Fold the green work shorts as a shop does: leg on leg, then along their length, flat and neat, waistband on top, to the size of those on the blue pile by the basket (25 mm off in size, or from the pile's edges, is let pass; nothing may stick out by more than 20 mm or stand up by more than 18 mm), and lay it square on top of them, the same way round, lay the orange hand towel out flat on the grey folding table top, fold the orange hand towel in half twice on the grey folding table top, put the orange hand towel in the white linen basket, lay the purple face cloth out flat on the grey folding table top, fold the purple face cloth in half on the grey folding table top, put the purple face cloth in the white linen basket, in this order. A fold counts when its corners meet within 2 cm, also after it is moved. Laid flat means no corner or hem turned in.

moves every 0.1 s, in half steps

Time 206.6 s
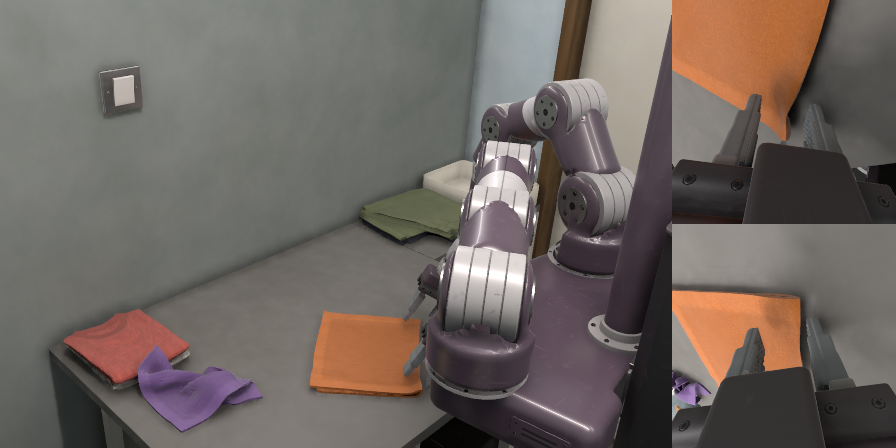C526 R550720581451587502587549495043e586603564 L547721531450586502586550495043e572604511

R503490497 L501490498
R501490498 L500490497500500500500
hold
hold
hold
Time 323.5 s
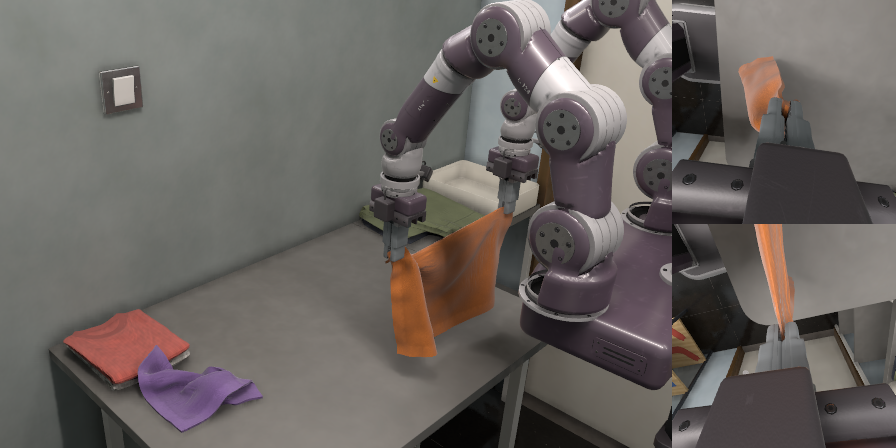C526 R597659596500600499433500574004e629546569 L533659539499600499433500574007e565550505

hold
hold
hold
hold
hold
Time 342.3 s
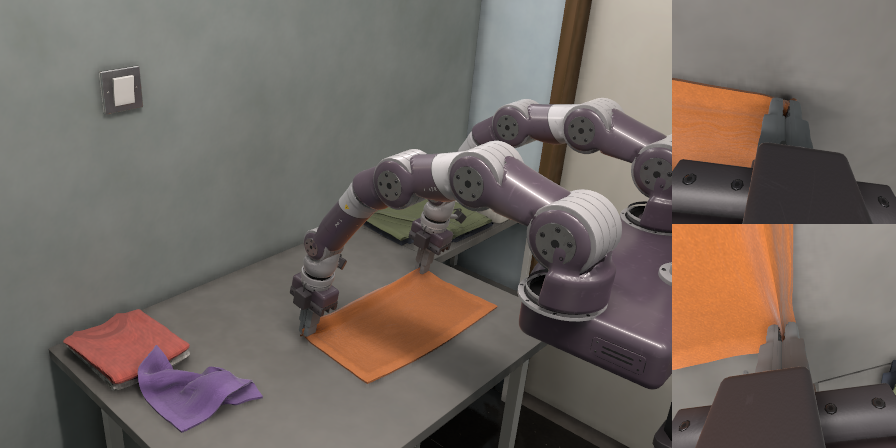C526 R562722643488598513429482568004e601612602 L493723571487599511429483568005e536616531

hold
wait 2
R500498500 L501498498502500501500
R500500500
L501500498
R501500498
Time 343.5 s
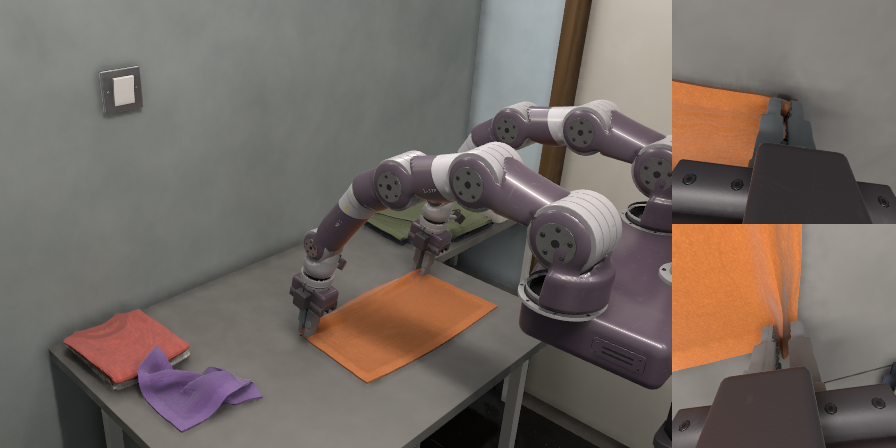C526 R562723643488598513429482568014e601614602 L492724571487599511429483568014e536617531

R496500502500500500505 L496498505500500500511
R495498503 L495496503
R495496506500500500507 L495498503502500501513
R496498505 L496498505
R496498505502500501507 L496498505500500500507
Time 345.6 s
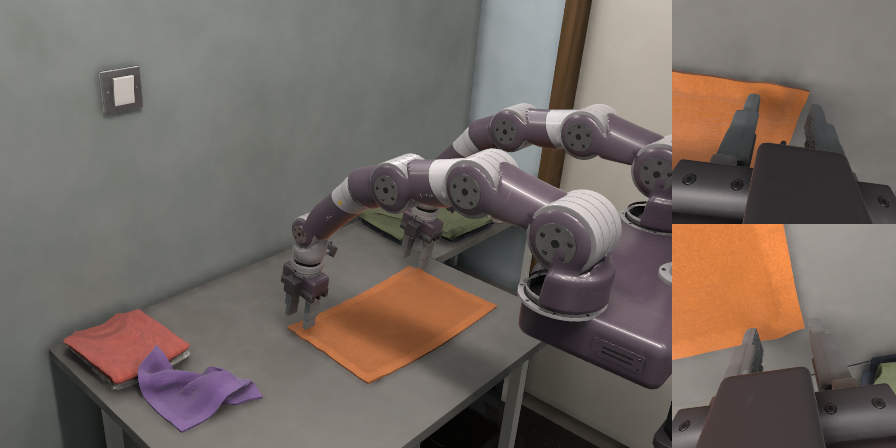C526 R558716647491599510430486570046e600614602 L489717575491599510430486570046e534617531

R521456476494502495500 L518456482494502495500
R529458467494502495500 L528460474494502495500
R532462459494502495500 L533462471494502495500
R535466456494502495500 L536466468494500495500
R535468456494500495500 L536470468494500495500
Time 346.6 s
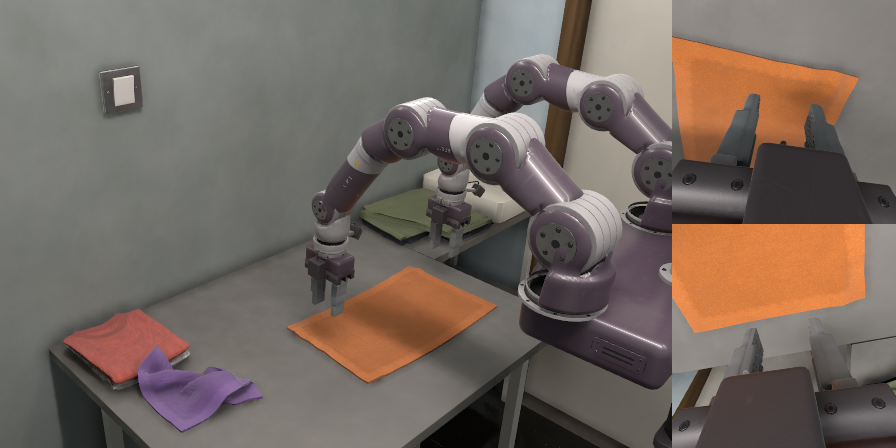C526 R573700628499600502430498572046e604588597 L504701561499600501430498572046e539592528

R517492477497500497500 L519492484497500497500
R510496488 L511496491
hold
hold
hold
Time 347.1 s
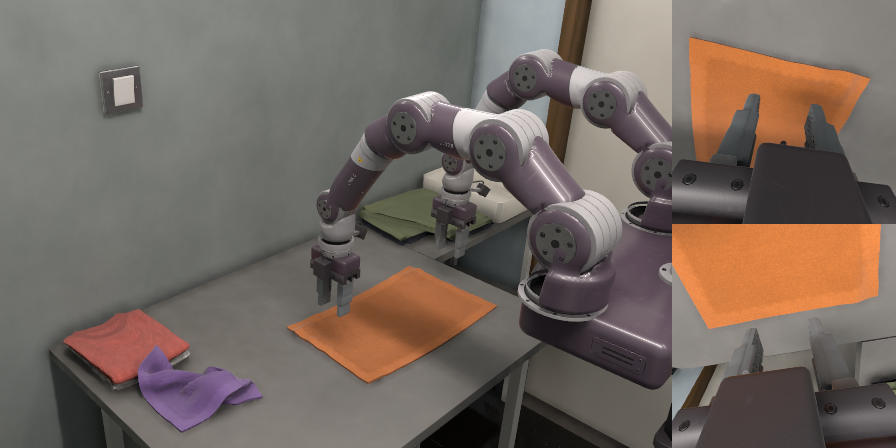C526 R575699626500600501430500572046e605586596 L507701559500600500430500572046e540590527

R503510497 L503508497
R504522498500498500500 L505522494500502500500
R506536500500496500500 L507538492
R507546498500496500500 L507548492
R507556498500496500500 L507556492500502500500
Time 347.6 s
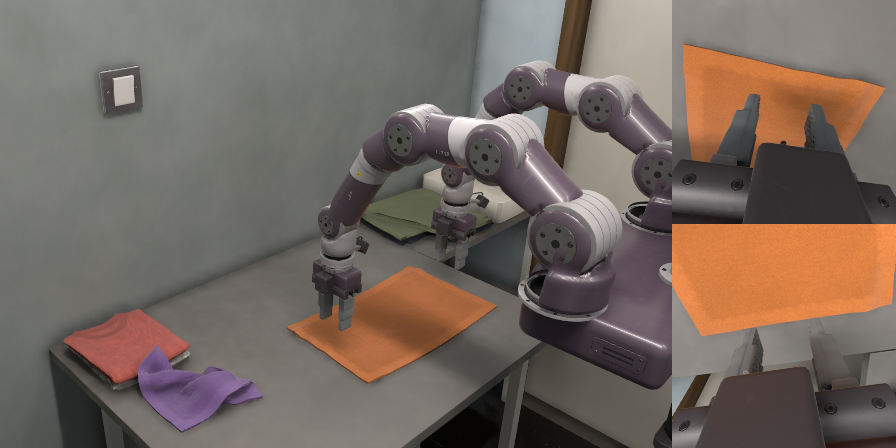C526 R576709626500600500429500570046e603592598 L508710558500600500431500573046e539596528

R504560498 L505560494
R504558498 L503558497
R503552497 L501552498
R501540498 L503540497
R501528498 L503528497
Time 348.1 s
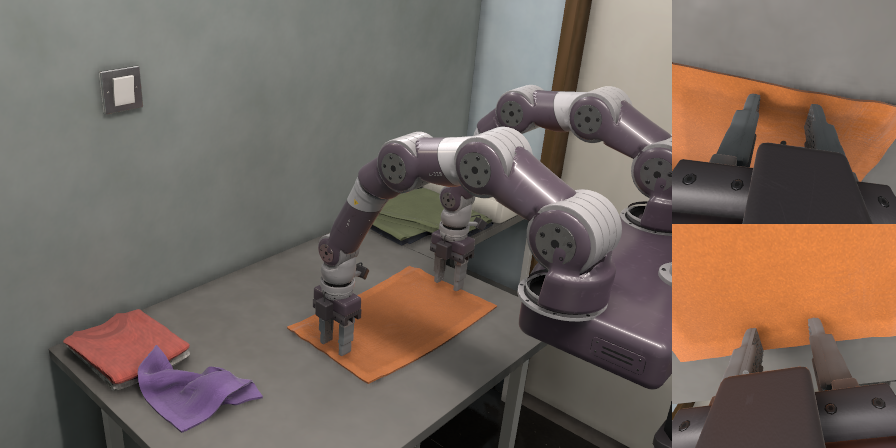C526 R576723626500600500428500570046e602604600 L508724557500600499432501573046e537608530

R501514498 L501514498
hold
hold
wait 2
R501500498 L501500498
R501504498 L501504498
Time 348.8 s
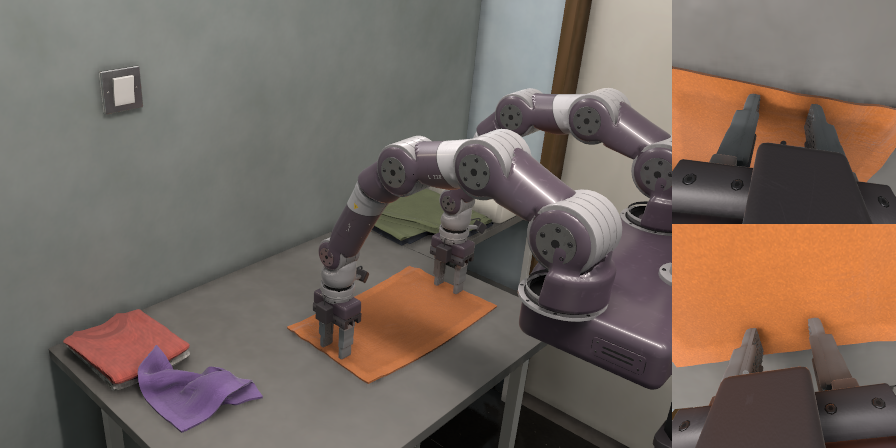C526 R577724626500600500428500570046e602607600 L508725557500600500432500573046e537610530

R501504498 L501504498
R501504498 L501504498
R501504498 L501504498
R501504498 L501504498
hold
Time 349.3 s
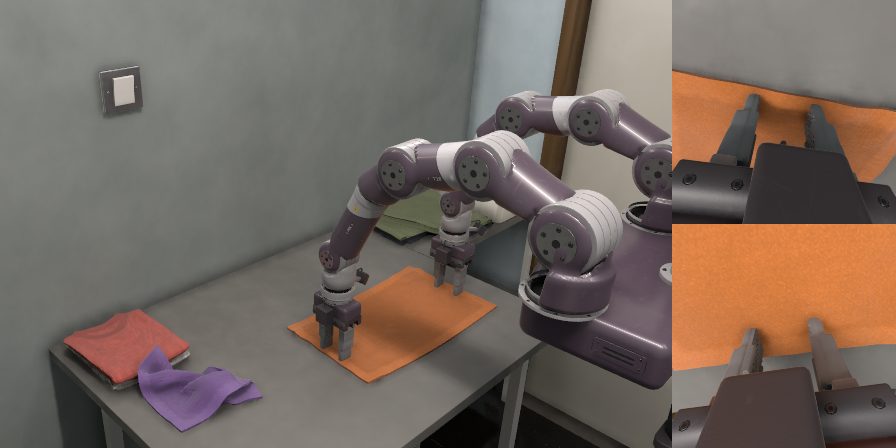C526 R577725626500600500428500570046e601608600 L508726557500600500432500573046e537611530

R501504498500500500494 L501504498500500500495
hold
hold
hold
R501504498500500500495 L501504498500500500495
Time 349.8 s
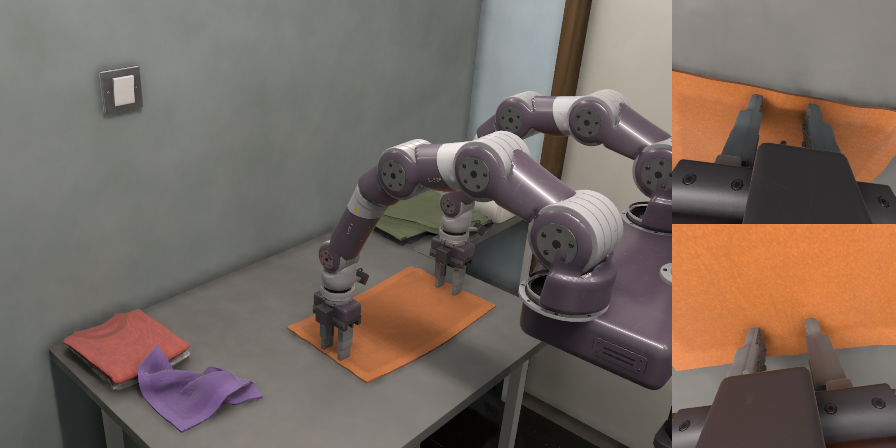C526 R576725626500600500428500570040e601608600 L508726557500600500432500573041e537612530

hold
hold
R501502498
R501502498500500500496 L501504498500500500495
R501504498
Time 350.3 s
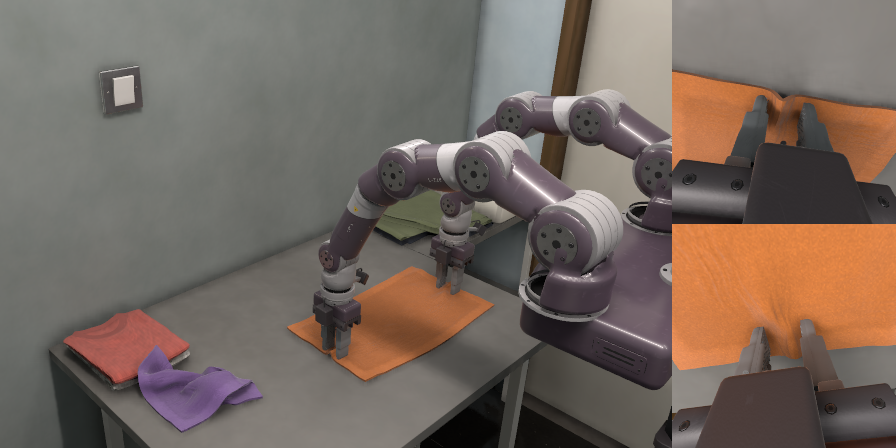C526 R576725626500600501428499570032e601608600 L508726557500600500432500573031e537612530

hold
hold
R503504497500500500494 L503502497500500500496
L503504497
R503504497
hold
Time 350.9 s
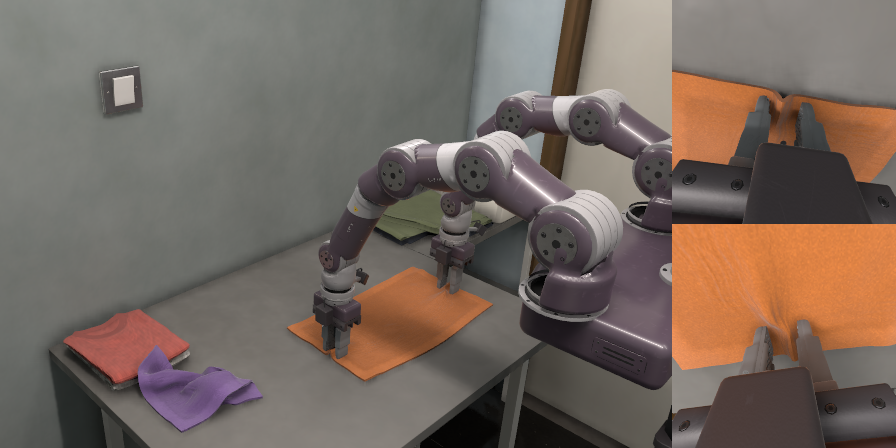C526 R576725626500600501428499569026e601608600 L508726557500600500432500573027e537611530

R503502497498500499496 L503504497500500500495
hold
R503504497
hold
R503504497500500500495 L501504498500500500495
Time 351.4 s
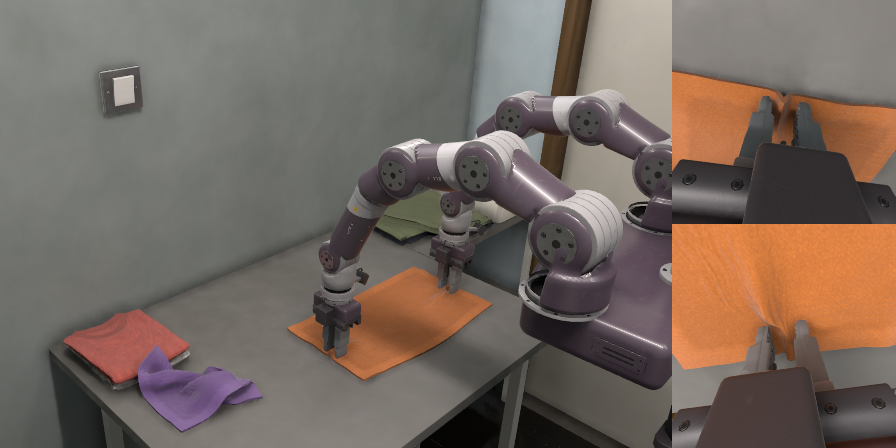C526 R576725626500600501428499569022e601608600 L508726557500600500432500573023e537611530

hold
hold
R501504498
R501504498498500499495 L503504497500500500495
hold
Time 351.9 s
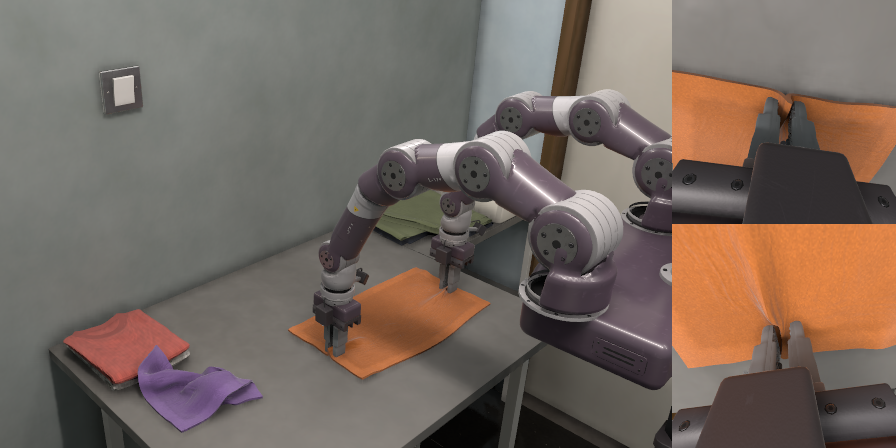C526 R576725626500600500428500569013e601608600 L508726557500600500432499573013e537611530

R503504497500500500500
hold
R501504498500500500496 L503504497498500499496
hold
hold
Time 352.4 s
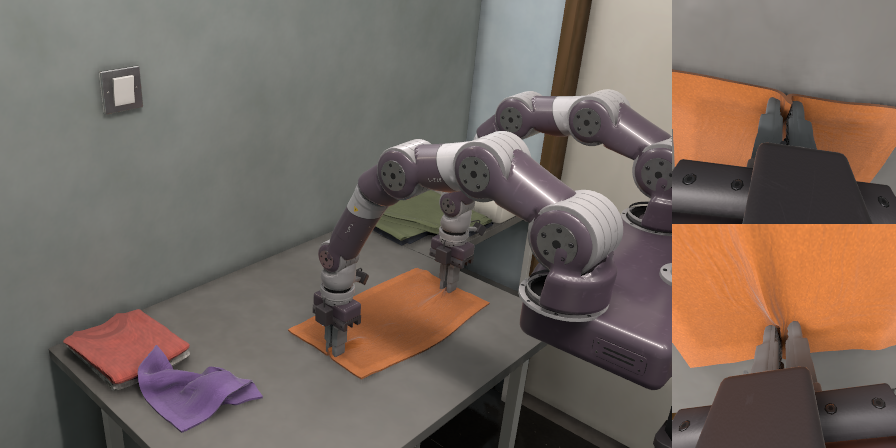C526 R576725626500600501428499569010e601608600 L508726557500600500432500573009e537612530

L501506498
R503502497500500500497 L501506498500500500497
L501504498
R503504497
hold
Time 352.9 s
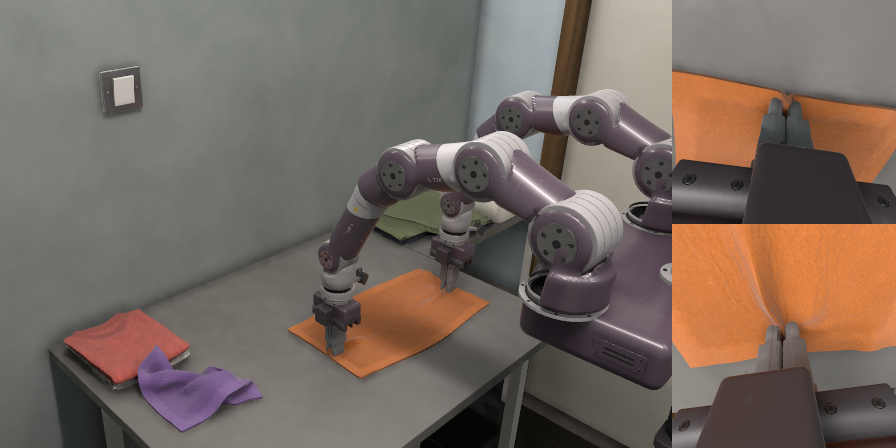C526 R576725626500600501428499569006e601608600 L508726557500600500432500573005e537612530

L503504497
L503504497500500500490
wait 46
L501506498
hold
L503504497
R501506498
hold
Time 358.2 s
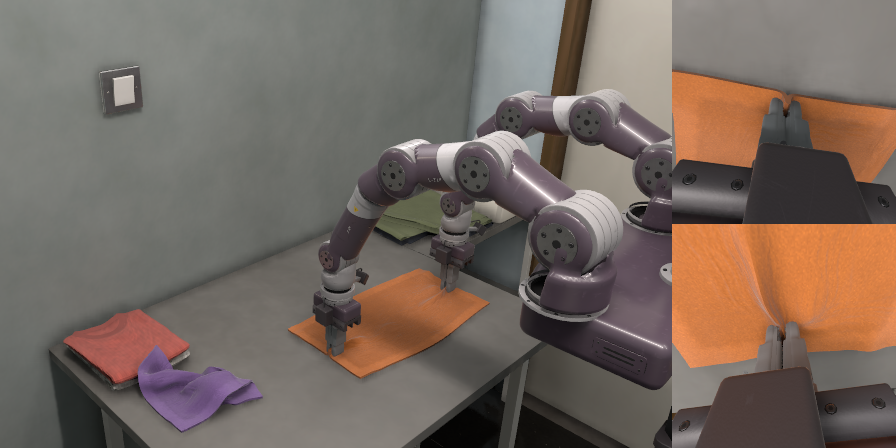C526 R576725626500600501428499569006e601608600 L508726557500600500432500573004e537611530

R503504497
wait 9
L503498497500500500510
L503492497500500500508
L501490498
L500488500497500500510
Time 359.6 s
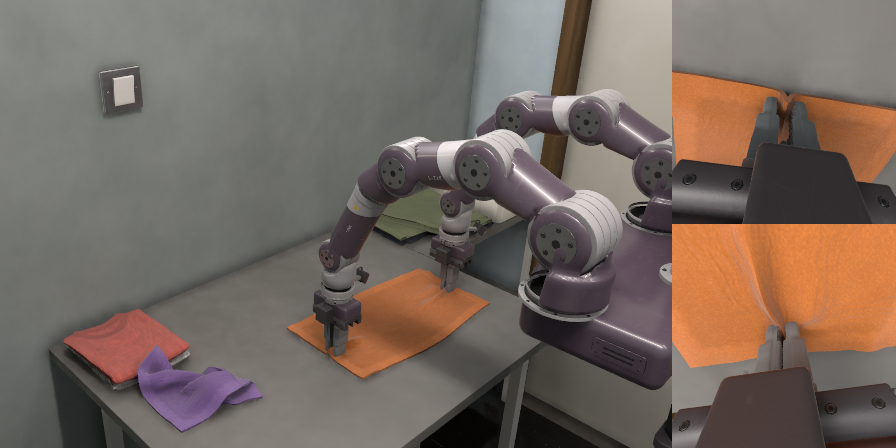C526 R576725626500600501428499569006e601608600 L508725557500600500432500573014e537610530

L500492500
L499494502500500500522
L497496503
L496498505
hold
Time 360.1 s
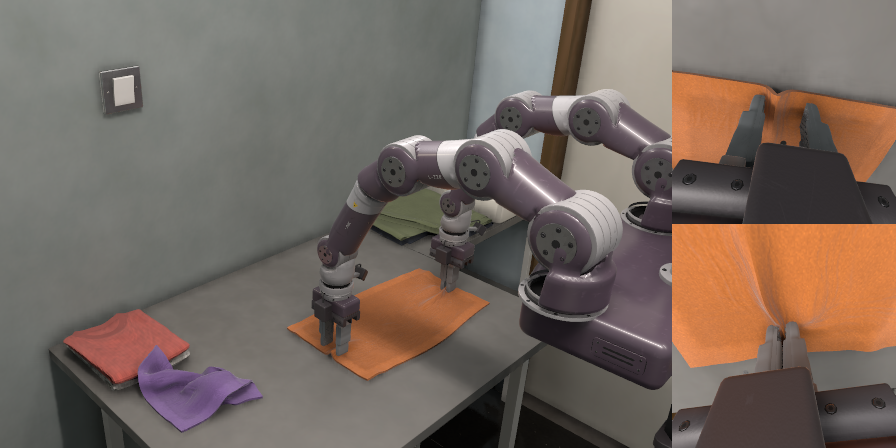C526 R576725626500600501428499569006e601608600 L507724558500600500432500573036e537610530

L499500502
L500502500
L501504498
hold
hold
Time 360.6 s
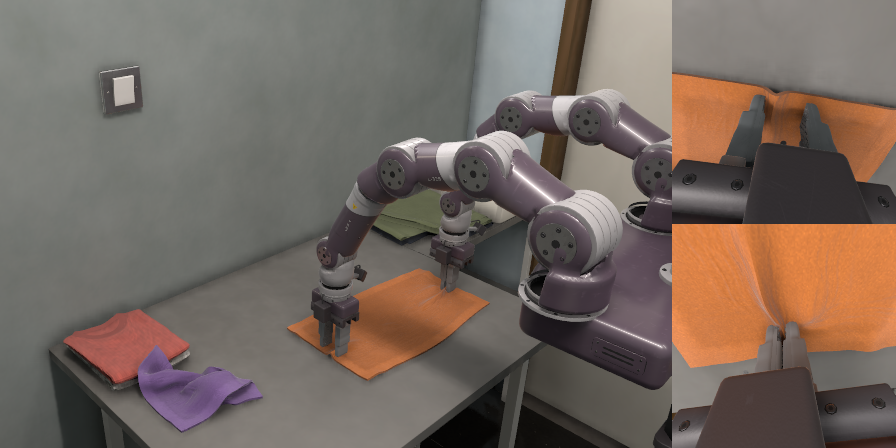C526 R576725626500600501428499569006e601608600 L507725558500600500432500573036e537611530

hold
L502500501
L502502501
L501504498
L501504498
L501504498
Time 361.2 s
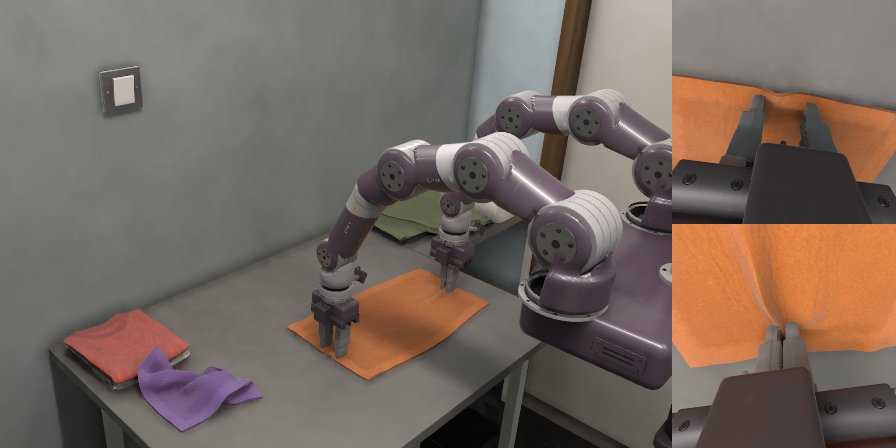C526 R576725626500600501428499569006e601608600 L507726558500600500432500573036e537612530

L500504500
L500504500500500500494
L501504498
L501504498
hold
hold
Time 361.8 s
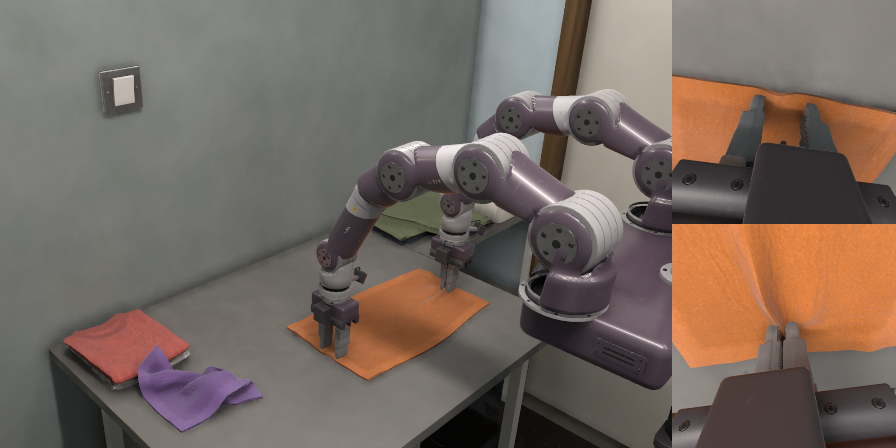C526 R576725626500600501428499569006e601608600 L507726558500600500432500573032e537612530

hold
hold
hold
L501506498500500500496
hold
L503504497
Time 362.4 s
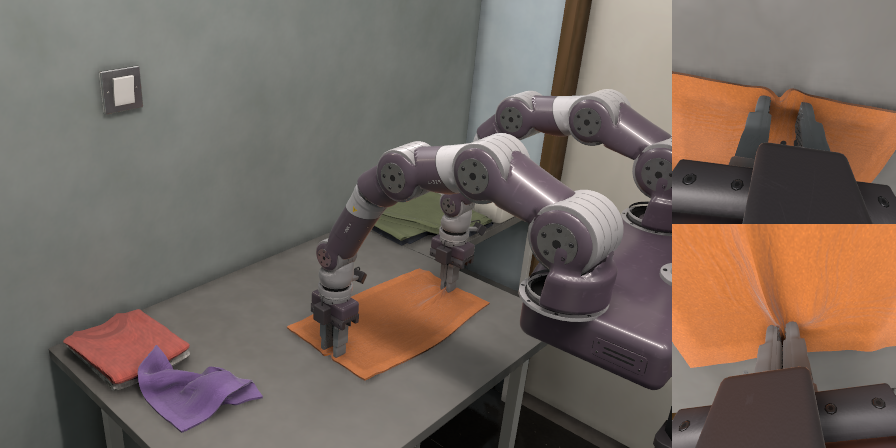C526 R576725626500600501428499569006e601608600 L507726558500600500432500573027e536613530

hold
L501504498500500500494
hold
hold
hold
L503504497500500500496
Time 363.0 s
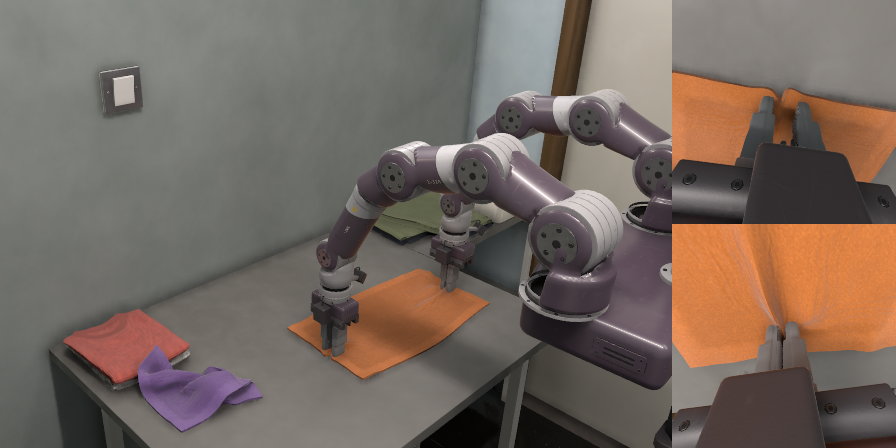C526 R576725626500600501428499569006e601608600 L507726558500600500432500573018e536613530

hold
L503506497
hold
L503504497500500500495
hold
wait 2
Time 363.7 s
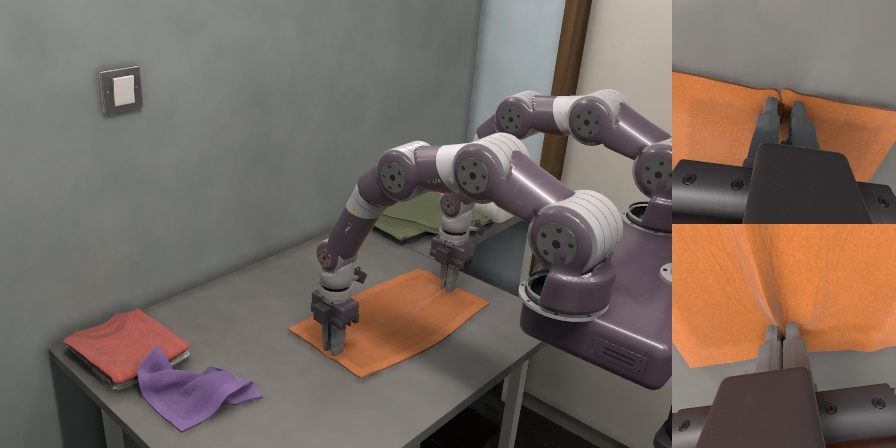C526 R576725626500600501428499569006e601608600 L507726558500600500432500573014e537612530

L503504497500500500496
hold
hold
hold
L503504497498500499497
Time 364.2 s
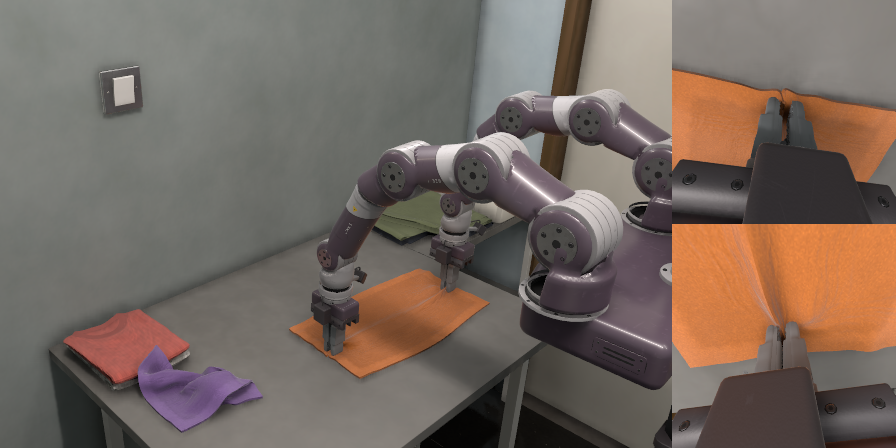C526 R576725626500600501428499569006e601608600 L507726558500600500432500573006e537612530

L503504497498500499497
hold
hold
L503506497
hold
L503504497
hold
hold
hold
hold
hold
hold
hold
hold
hold
hold
hold
L503506497
hold
L503504497
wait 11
L503506497
hold
L503504497
hold
hold
hold
hold
hold
hold
hold
hold
hold
hold
L503506497
hold
L503504497
hold
hold
hold
hold
hold
hold
hold
hold
L503506497
hold
hold
hold
R500498500 L500498500
hold
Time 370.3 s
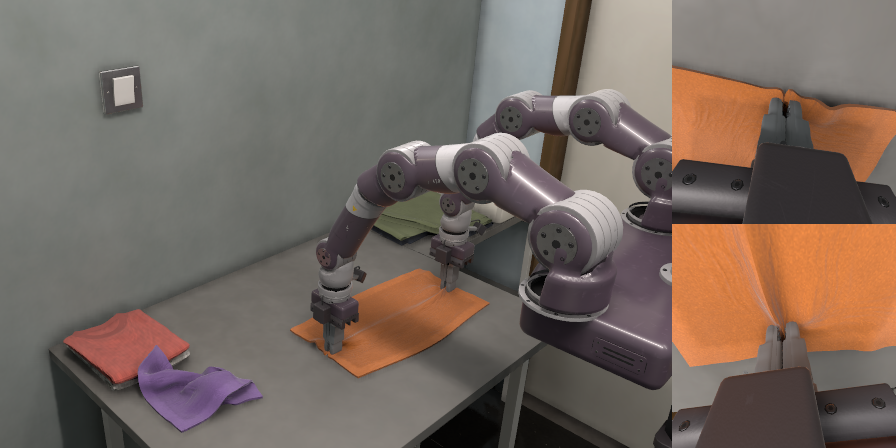C526 R576725626500600501428500569005e601608600 L507726559500600499432501573005e536612530

hold
L503500497
hold
R501498498 L501498498
hold
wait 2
